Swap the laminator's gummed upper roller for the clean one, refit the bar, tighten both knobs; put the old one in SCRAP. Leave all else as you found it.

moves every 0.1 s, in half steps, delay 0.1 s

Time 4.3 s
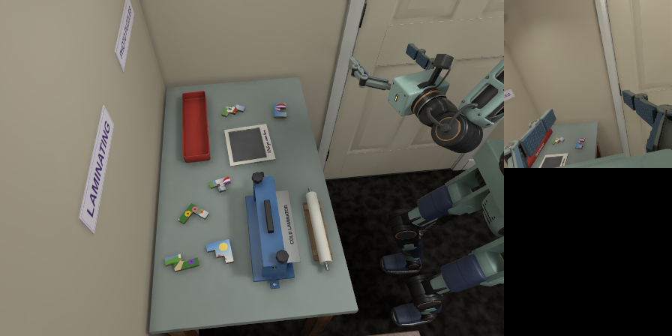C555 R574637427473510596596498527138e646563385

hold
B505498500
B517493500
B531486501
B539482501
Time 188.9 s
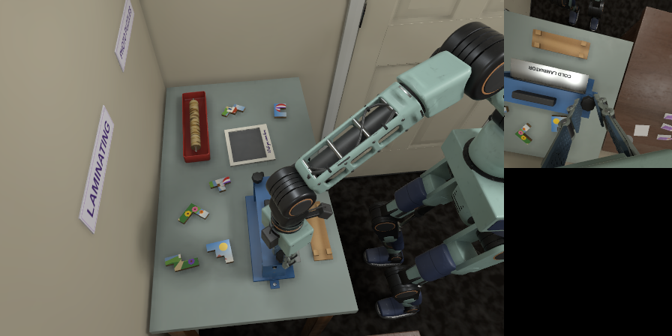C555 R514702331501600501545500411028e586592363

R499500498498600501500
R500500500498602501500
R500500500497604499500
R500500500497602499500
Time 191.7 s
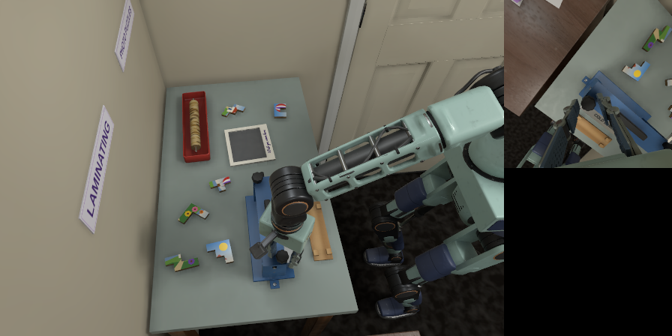C555 R514702331500600501409500541041e593594346

R500500500498394501500
R500498500498396501500
R500500500500394500500
R500500500501394502500
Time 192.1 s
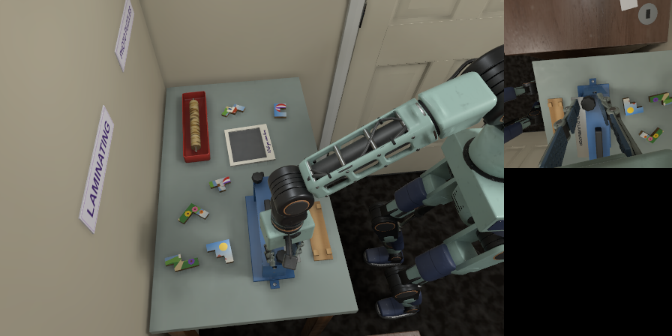C555 R514702331501600500407501464041e591592352

R500500500501398502500
R500500500500396500500
R500500500500396500500
R498500501500396500500
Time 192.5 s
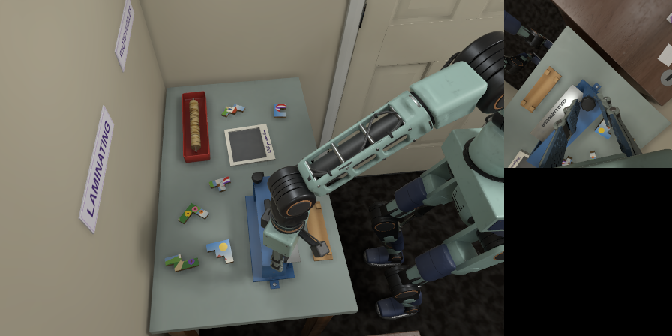C555 R514702331500600500460501408041e588592357

R500500500500394500500
R500500500500396500500
R500500500500394500500
R500500500500398500500
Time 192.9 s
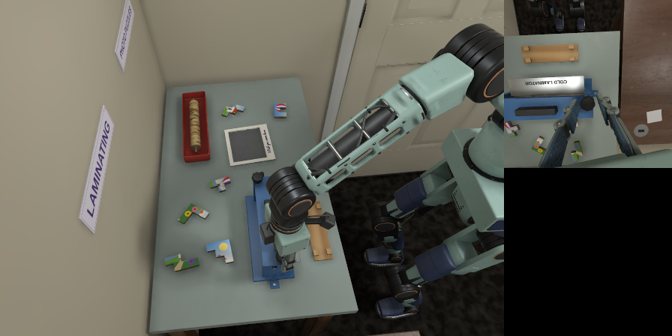C555 R514702331501600500539500408041e586592363

R500500500500398500500
R500500500500398500500
R500500500500394500500
R500500500500398500500
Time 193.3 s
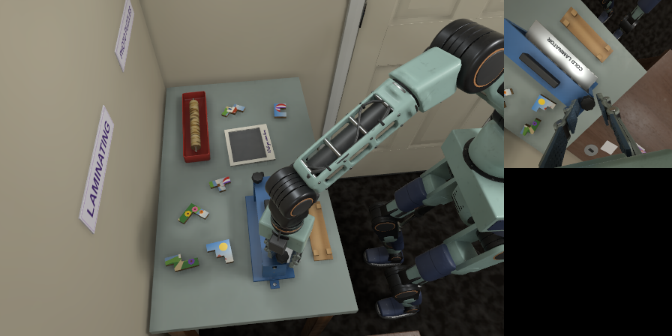C555 R514702331501600501593500463041e584593368

R500502500500396500500
R500502500500394500500
R500500500498396501500
R500500500498398501500
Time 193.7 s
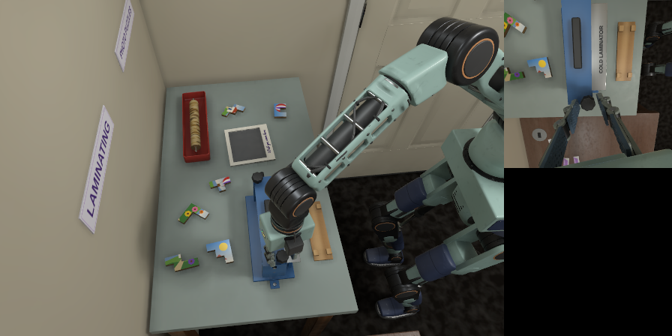C555 R514702331501600501591499541041e581594374

R500500500500398500500
R500500500500394500500
R498500501500396500500
R500502500500396500500
